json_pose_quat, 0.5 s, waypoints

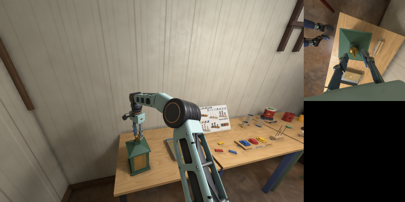R 589 234 291, 0 1 -100, 70 71 1, 48. Base. Camera 13 135 783, 93 0 -37, 0 -100 0
{"arm": {"position": [0.589, 0.234, 0.291], "rotation": [0.003, -0.378, -0.926, -0.004], "gripper": 0.048}, "base": [0.000, 0.000, 0.000]}

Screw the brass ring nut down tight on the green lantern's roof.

{"arm": {"position": [0.580, 0.233, 0.290], "rotation": [0.006, -0.382, -0.924, -0.001]}, "base": [0.001, 0.000, 0.000]}
